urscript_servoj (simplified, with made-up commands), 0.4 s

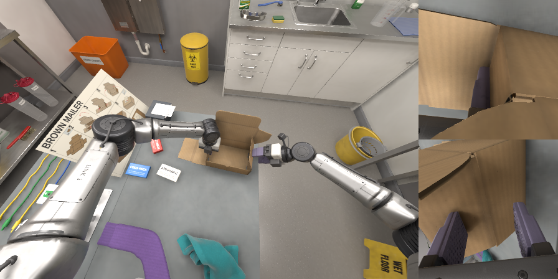R joints 63 48 -87 94 119 -43 22, 517 -148 92, 2 78 -63, -2 -63 -78, 56. L joints 74 21 -104 82 81 -70 62, 531 77 21, -6 -1 -100, -2 -100 1, 3. Torso joints 412. Base. Camera 225 14 694, 48 10 -87, 21 -98 0
right: servoj([1.0981, 0.8446, -1.5149, 1.6437, 2.0740, -0.7421, 0.3851])
right: rq_move(103)
left: servoj([1.2954, 0.3636, -1.8087, 1.4248, 1.4155, -1.2263, 1.0877])
left: rq_move(248)
set_torso([0.412])
set_base([0.000, 0.000, 0.0000])

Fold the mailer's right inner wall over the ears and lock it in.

right: servoj([1.2816, 0.7303, -1.7298, 1.6785, 1.7432, -0.7592, 0.7931])
right: rq_move(130)
left: servoj([1.2901, 0.3499, -1.8146, 1.4045, 1.4200, -1.2356, 1.0827])
left: rq_move(254)
set_torso([0.411])
